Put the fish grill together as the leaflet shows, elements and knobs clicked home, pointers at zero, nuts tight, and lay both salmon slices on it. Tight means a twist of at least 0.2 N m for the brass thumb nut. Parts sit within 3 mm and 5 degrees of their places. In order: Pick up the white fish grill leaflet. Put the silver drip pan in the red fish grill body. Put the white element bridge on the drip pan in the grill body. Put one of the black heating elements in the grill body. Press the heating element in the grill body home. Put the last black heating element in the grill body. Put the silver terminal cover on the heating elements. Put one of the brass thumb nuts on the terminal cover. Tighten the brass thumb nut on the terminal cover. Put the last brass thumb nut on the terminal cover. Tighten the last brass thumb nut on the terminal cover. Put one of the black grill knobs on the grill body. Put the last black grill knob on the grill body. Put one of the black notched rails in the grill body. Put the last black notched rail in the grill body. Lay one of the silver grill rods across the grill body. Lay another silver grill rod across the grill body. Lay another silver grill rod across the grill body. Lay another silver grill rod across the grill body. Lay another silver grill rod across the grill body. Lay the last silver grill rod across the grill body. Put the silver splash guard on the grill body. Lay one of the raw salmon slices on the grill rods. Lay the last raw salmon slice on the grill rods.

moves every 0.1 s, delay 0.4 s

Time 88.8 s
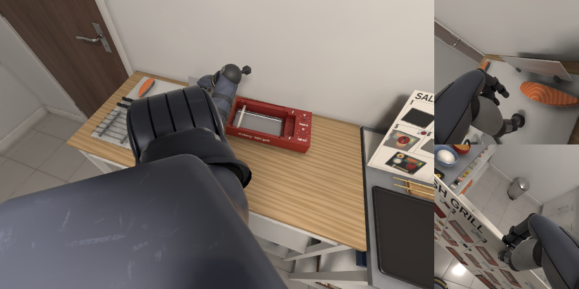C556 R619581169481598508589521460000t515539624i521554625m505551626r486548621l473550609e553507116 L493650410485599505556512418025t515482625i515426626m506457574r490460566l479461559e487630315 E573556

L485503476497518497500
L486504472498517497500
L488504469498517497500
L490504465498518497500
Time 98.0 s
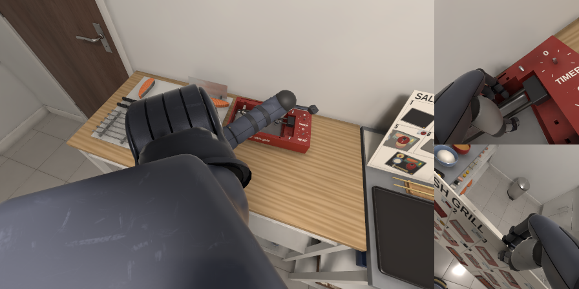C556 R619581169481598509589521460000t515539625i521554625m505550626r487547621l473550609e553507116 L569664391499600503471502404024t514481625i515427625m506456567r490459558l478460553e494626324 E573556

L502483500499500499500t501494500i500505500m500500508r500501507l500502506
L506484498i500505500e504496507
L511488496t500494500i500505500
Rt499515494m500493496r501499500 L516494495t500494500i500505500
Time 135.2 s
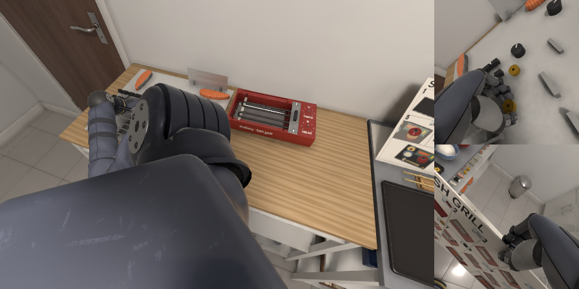C556 R619581169481598509589521460000t515539624i521554625m504550626r488547622l473550609e553507116 L425659383500600500470500404021t515471625i524436626m507435626r490460566l479461559e439618287 E573556

Lt501490497r500500497
Li499505499m499506498r500500497l501499498
L500499501t500491498r500500497l500500498
L500495501m500506498r500500497l500500498
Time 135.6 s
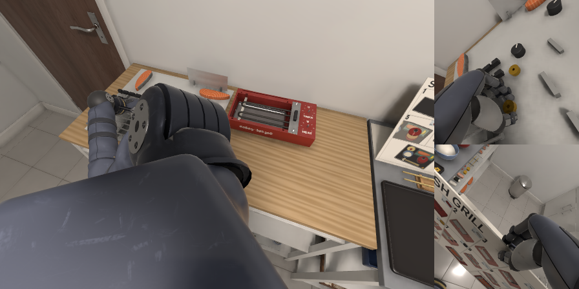C556 R619581169481598509589521460000t515539624i521554625m504550626r488547622l473550609e553507116 L425659383500600500470500404019t515471625i524438625m507436625r490460566l478461559e439617286 E573556

L500491500r500500497l500500498
L500485500
L502480500t500490497m500505498r500499497l500499498
L511474501500498500500
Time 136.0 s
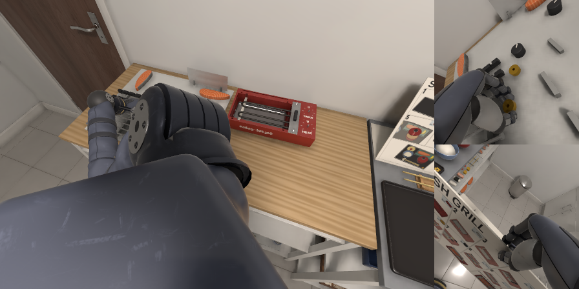C556 R619581169481598509589521460000t515539624i521554625m504550626r488547622l473550609e553507116 L425659384500600500470500404018t515470624i524438626m506436625r490460562l479460556e439617287 E573556

L523472502500495500500e503503501
L538480503499492500500r499499499l500499499e512510501
L549491504499490500500t501488497i499505498m500506498l500499499e519515502
L553496505500489500500t501487496i499506498l500499499e524517504
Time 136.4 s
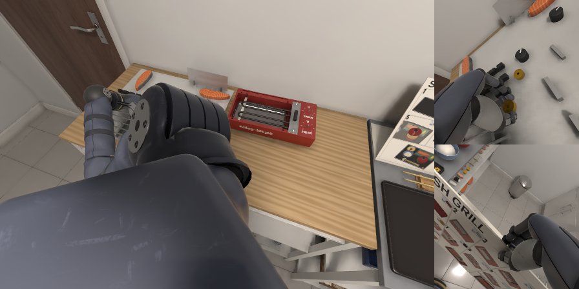C556 R619581169481598508589521460000t515539624i521554625m504550626r488547622l473550609e553507116 L425652384500600500470500404018t515470624i524438626m506436625r490460559l479460553e437616286 E573556

L554496505500488500500t501486496m500507497r500499499
Rt500514494m501493496r500498499 L553496504500488499500i499506498
L553496505500489499500r500499499
L553496505500489500500
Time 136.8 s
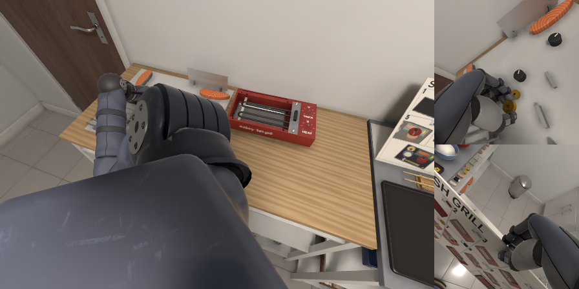C556 R619581169481598508589521460000t515539624i521554625m504550626r488547622l473550609e553507116 L441644385500600500481500402018t515470624i524439625m506436625r490458557l478459552e442620287 E573556

L554496505500488500500
Rt499515495m500494497 L554496505500488500500
L553496505500489500500
L553496504499489500500
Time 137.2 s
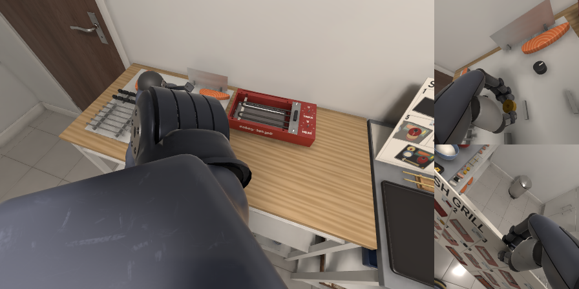C556 R619581169481598508589521460000t516539624i521554625m505550626r487547621l473550609e553507116 L464642387500600500499500400017t515470624i524439625m507436625r490458556l478458551e454627291 E573556

L553496504499489500500
L553496505500489500500
L553496505500488500500
L553496505500488500500
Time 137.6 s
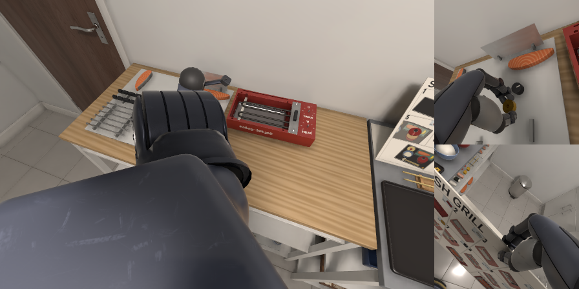C556 R619581169481598508589521460000t516539624i521554625m505550626r487546621l473550609e553507116 L488640389500600500517500402017t515470624i524439625m507436625r490457556l478458551e470632299 E573556

L553496505500489500500
L553496504500489500500
L553496504500489500500e544488515
L553496504500489500500e543485514
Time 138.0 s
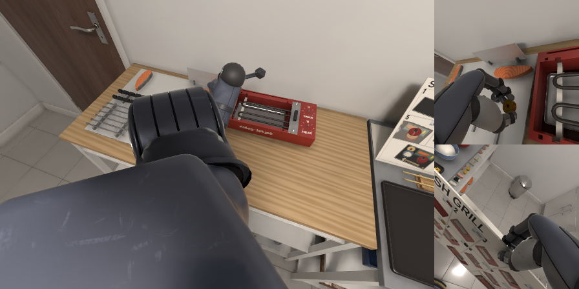C556 R619581169481598508589521460000t516539624i521554625m505550626r487546621l473550609e553507116 L512639391500600500535500406017t515470624i524439625m507436625r490457556l478458551e489633307 E573556

L553496505500488500500e545481512
L553496505500488499500e545477510
L554496504500489499500e544474510
L554496504500489500500
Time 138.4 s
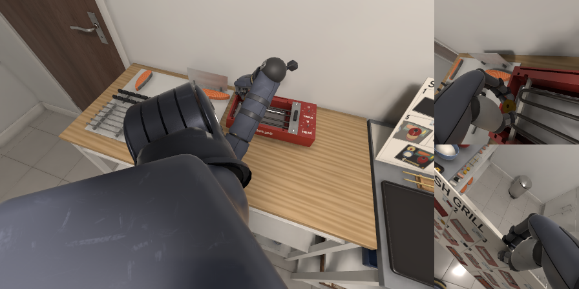C556 R619581169481598509589521460000t516539624i521554625m505550626r487546621l473550609e553507116 L536637393500600500551500414017t515470624i524439625m507436625r490457556l478458551e509629314 E573556

L553496504500489500500
L551498504500489499500
L547503504500490499500
L531511503500493500500
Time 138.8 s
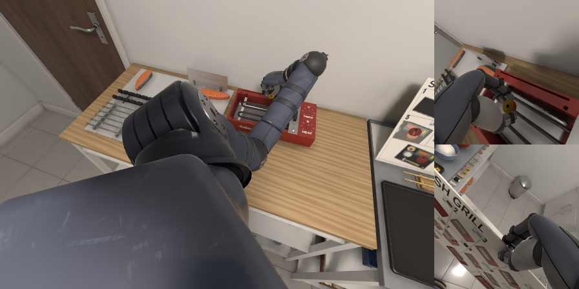C556 R619581169481598509589521460000t516539624i521554625m505550626r487546621l473550609e553507116 L563635395500600500567500426017t515470624i524439625m507436625r490457556l478458551e534615320 E573556

L514516501
L503512500500499499500
L500504500t501488497i499505499
L499501500t501490498i500504499m499506498
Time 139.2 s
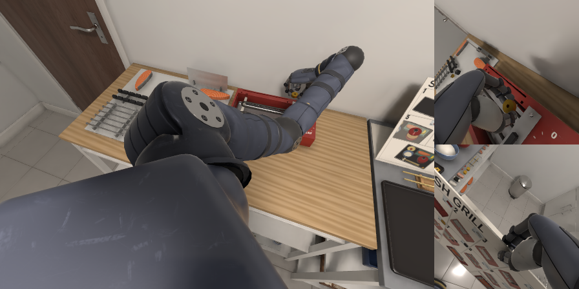C556 R619581169481598509589521460000t516539624i521554625m505550626r487546621l473550609e553507116 L582635397500600500577500437017t515470624i524439625m507436625r490457556l478458551e546601324 E573556

hold
L500501500
L500505500500500501500
L500510500500500502500
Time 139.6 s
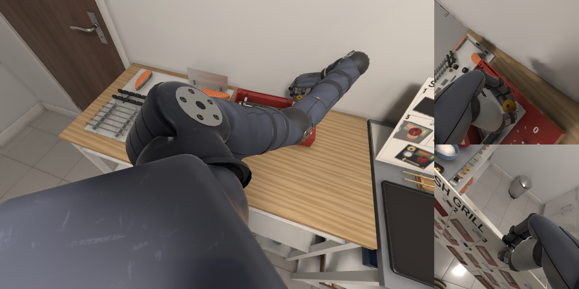C556 R619581169481598508589521460000t516539624i521554625m505550626r487546621l473550609e553507116 L586639397500600500580500439018t515470624i524439625m507436625r490457556l478458551e549597325 E573556

L500510500
L500508500
hold
L500501500t500489497
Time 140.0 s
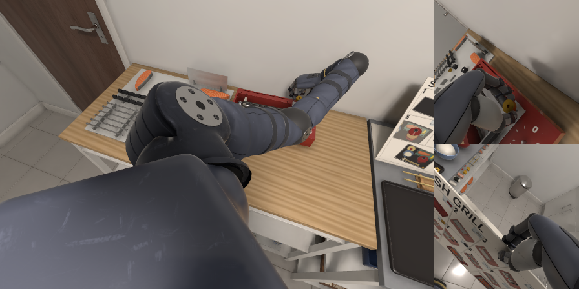C556 R619581169481598509589521460000t516539624i521554625m505550626r487546621l473550609e553507116 L586640397499600500579501439018t515470624i525439625m506436625r490457556l478458551e549597325 E573556

Lt500488496i499505498m500507497
hold
L500501500500503500500
L500500500500519500500t501488497
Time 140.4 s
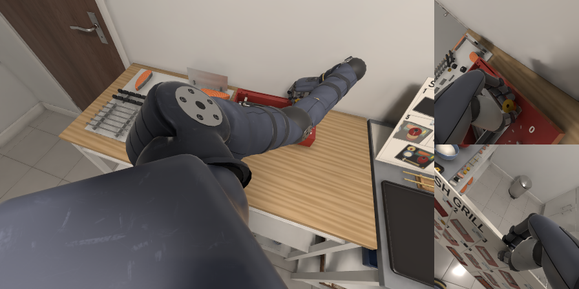C556 R619581169481598509589521460000t516539624i521554625m505550626r487546621l473550609e553507116 L586644397498600500579502439017t515470624i525439625m506436625r490457556l478458551e549597326 E573556

L500500500500535500500t501487496i498505499m500508497
L500500499500543500500
L500501499500547500500
L500501500500549500500i499506498
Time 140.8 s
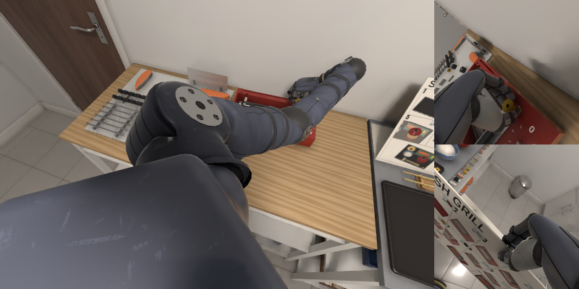C556 R619581169481598509589521460000t516539624i521554625m505550626r487546621l473550609e553507116 L586644397498600500578502438017t515470624i525439625m506436625r490457556l478458551e548598325 E573556

L499501500500549499500e459523504
L499501500500549499500
L499500500500549500500
L499500500500549500500
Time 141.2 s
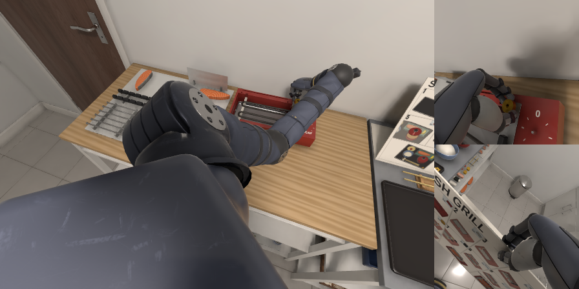C556 R619581169481598509589521460000t516539624i521554625m505550626r487546621l473550609e553507116 L587644397498600501528501404017t516469624i524438625m506436625r490457556l478458551e536614319 E573556

L499501500500549499500
L499500500499549499500
L499500500499549500500t499487496
L500501500499549500500
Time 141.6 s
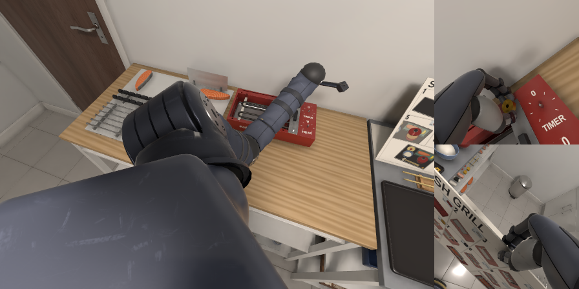C556 R619581169481598509589521460000t516539624i521554625m505550626r487546621l473550609e554507116 L587644397499600502455501411017t516469624i524439625m506436625r490457556l478458551e520621323 E573556

L499500501499549500500
L499500501499548499500
L500500501499547499500i499504499m500506498
L500499501499532500500t500493499i500502500m500503499
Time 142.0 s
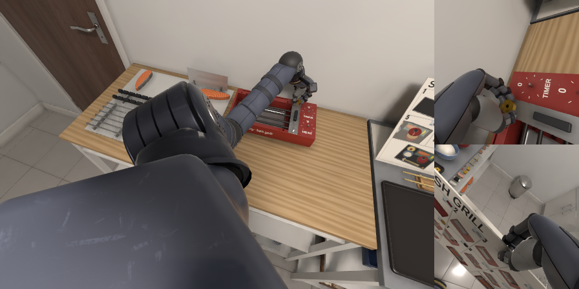C556 R619581169481598509589521460000t516539624i521554625m505550626r487546621l473550609e554507116 L586644396500600502406501465017t515470624i524439625m506437625r490457556l478458551e509617335 E573556

L501498501499507501500t499500500i500499500m500499500
L501498501500482502500t499501500i500499500m500498500e493516491
L501498501500462501500t499502500i500497500m500497500
L500499501500451500500t500503500i500496500m500496500
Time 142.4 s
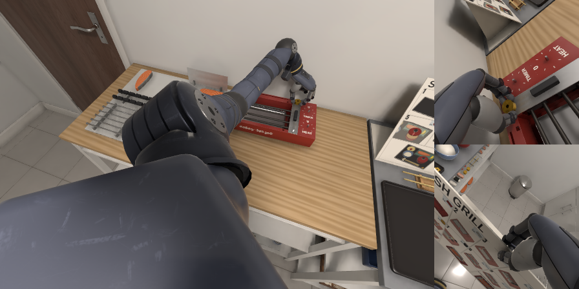C556 R619581169481598509589521460000t516539624i521554625m505550626r487546621l473550609e554507116 L586644397502600501407501537017t515470624i524440625m506437625r490457556l478458551e515602348 E573556

L499500500500449500500
L500500499500449500500t500502499e495528471
L500500499500449500500i500497500m500499500r500502502l500501501
L500501500500448500500i500497500m500499500r500502506l501502505
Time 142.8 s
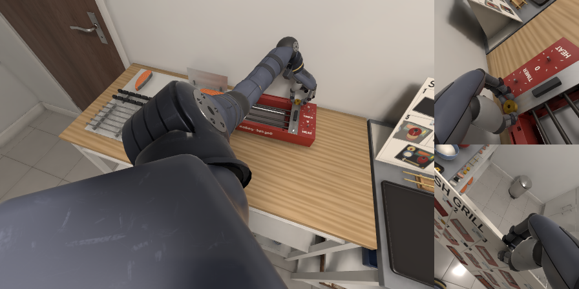C556 R619581169481598508589521460000t516539624i521554625m505550626r487546621l473550609e553507116 L586643397500600500400500509023t515473625i524437625m506434625r490457556l478458551e510610343 E573556

L500500501500448501500t500500501r500500505l500501504
L500500500501449501500t500500501m500499500r500500503l501502504
L501500500501449501500i500499500r500500502l501502503
Rm499495497 L501500500500448501500r500500502l501501503
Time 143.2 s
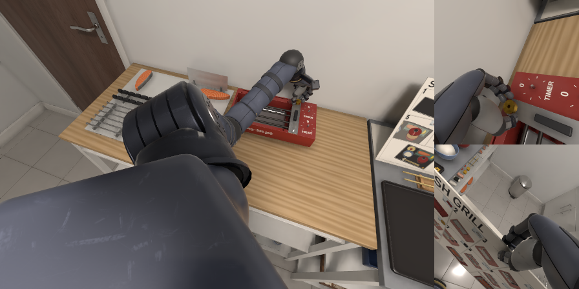C556 R619581169481598508589521460000t516539624i521554625m505550626r487546621l473550609e553507116 L586643397501600499423500436028t515476624i524433625m506432625r490459557l478459552e511620331 E573556

L501500500500448502500t500498500i500501500r500501504l500500503
L500500500500449502500t500494500i500505500m500505500
L500499500500449501500
L500499499500462501500t500495500i500505500m500505500r500500501
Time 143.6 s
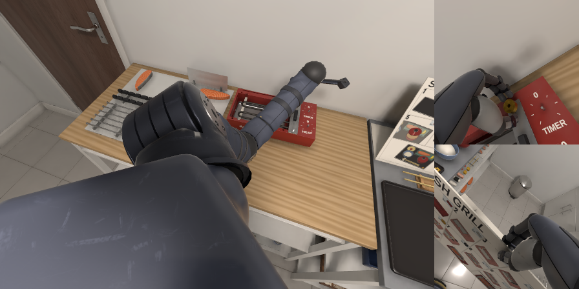C556 R619581169481598508589521460000t516539624i521554625m505550626r487546621l473550609e553507116 L586643397502600500490500400030t515476625i524431625m506431625r490459562l479461557e527618322 E573556

L500498499500483502500t501500500i500505500m500505500
Lt501499500i499500500m500501500
Lt501493498i499502499m500502499r500500499l500500499
Lt501486496i499504498m500503498r500500497l501500497
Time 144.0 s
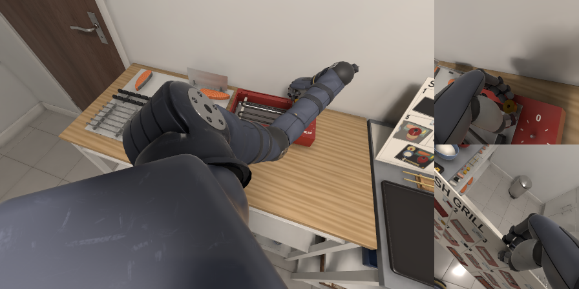C556 R619581169481598509589521460000t515539624i521554625m503550626r487546621l473550609e553507116 L586643397501600500556499417023t515472625i524435625m506434625r490460565l479461559e540609322 E573556

L500500500500514500500t501485496i499505498m500504498
L500500500500536500500t501489497m500503499r500500497l501499497
L499500500500549500500i499505499m500503499r500500497l501499497
L499500501500552500500t501489497m500504499e458529501
